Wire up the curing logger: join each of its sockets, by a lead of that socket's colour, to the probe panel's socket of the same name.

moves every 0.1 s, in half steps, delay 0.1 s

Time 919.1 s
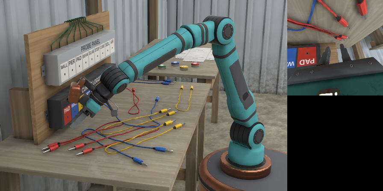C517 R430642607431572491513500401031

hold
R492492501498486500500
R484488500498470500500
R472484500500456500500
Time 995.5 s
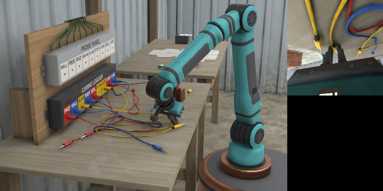C517 R531660659533579552415500553015

R495474508500492500500
R485452517500478500500
R455432542498452501500
R425428570498426501500
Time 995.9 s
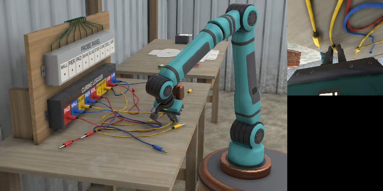C517 R529655661529579555412500547015

R393438597500406500500
R377452612503394501500
R366466617503390504500
R365472617502388504500
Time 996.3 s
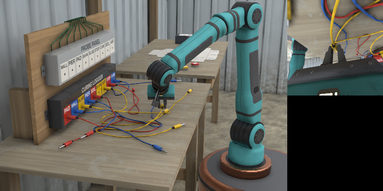C517 R510646677497579561400502493015

R364478614501390504500
R367484611501394504500
R368492606500400504500
R371498600499406504500
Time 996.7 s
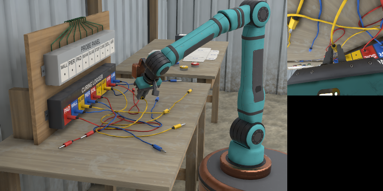C517 R489643695464579549420501439015

R377504588500418503500
R386506575501432504500
R408506552500452504500
R432506535499470503500
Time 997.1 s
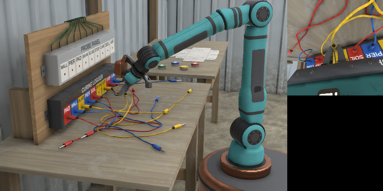C517 R465644712443579522465501406015

R462502517499484503500
hold
R496498501
hold
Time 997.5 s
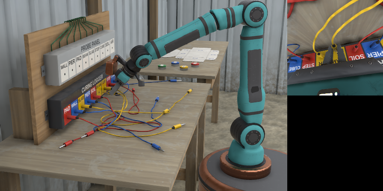C517 R458645715440578516474500403015

hold
R501498502
hold
R497498503
R494498502502502499500
R490498503
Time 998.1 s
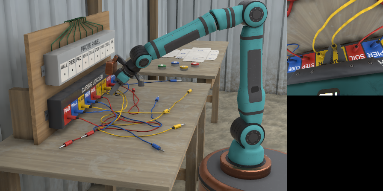C517 R457645715440578516474500403015

R490496503
R489496505
R489498505
R488498503
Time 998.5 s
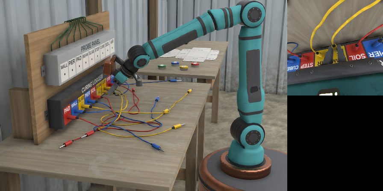C517 R455644716440578517474501404015

R490498503
R490496503
R489498505499500502500
R488496503500500506500
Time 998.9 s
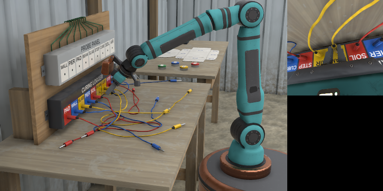C517 R453645716440578517474500404015

R488496503502500508500
R488496503502500508500
R488496503503500510500
R489494505503500510500
